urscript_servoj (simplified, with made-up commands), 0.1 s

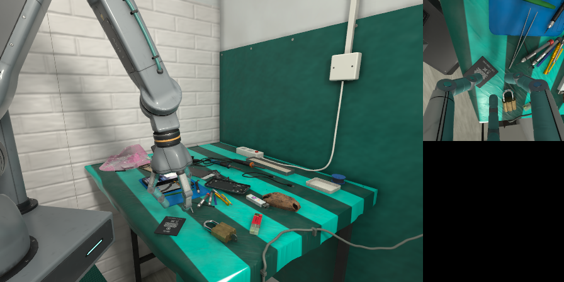R joints -42 19 136 -5 21 21, 328 243 811, 9 8 -99, 96 27 11, 46, tips 0 -31 146, 27 15 146, -27 15 146. Torso joints 406. Camera 497 -234 1077, -17 96 -22, 99 17 -1
servoj([-0.7351, 0.3347, 2.3697, -0.0915, 0.3613, 0.3678])
rq_move(173)
set_thumb([0.000, -0.031, 0.146])
set_index([0.027, 0.015, 0.146])
set_middle([-0.027, 0.015, 0.146])
set_torso([0.406])

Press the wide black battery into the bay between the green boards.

servoj([-0.7351, 0.3347, 2.3698, -0.0892, 0.3599, 0.3650])
rq_move(171)
set_index([0.027, 0.016, 0.146])
set_middle([-0.027, 0.016, 0.146])
